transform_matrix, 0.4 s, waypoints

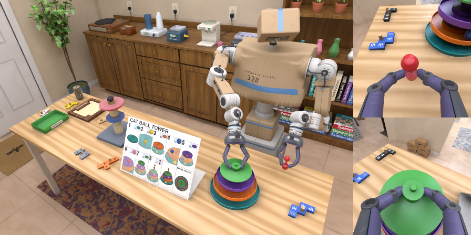R 654 67 917, 69 38 -61, 49 -87 1, 33, tips 0 -23 145, 0 26 146. L 464 241 842, 72 0 -69, 0 -100 0, 18, tips 0 16 145, 0 -19 146. Base. Camera 1415 327 1754, -66 -48 -58, -54 84 -8
right matrix: 0.531 0.488 0.693 0.654 0.307 -0.873 0.380 0.067 0.790 0.011 -0.613 0.917; gripper: 0.033; thumb: 0.000 -0.023 0.145; index: 0.000 0.026 0.146
left matrix: 0.692 0.002 0.722 0.464 0.001 -1.000 0.002 0.241 0.722 -0.001 -0.692 0.842; gripper: 0.018; thumb: 0.000 0.016 0.145; index: 0.000 -0.019 0.146
base: 0.000 0.000 0.000

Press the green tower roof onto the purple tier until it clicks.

right matrix: 0.530 0.487 0.694 0.656 0.304 -0.873 0.380 0.068 0.792 0.010 -0.611 0.921; gripper: 0.018; thumb: 0.000 0.005 0.133; index: 0.000 -0.017 0.124
left matrix: 0.691 0.003 0.723 0.463 0.001 -1.000 0.003 0.241 0.723 -0.002 -0.691 0.842; gripper: 0.003; thumb: 0.000 -0.010 0.132; index: 0.000 0.022 0.121
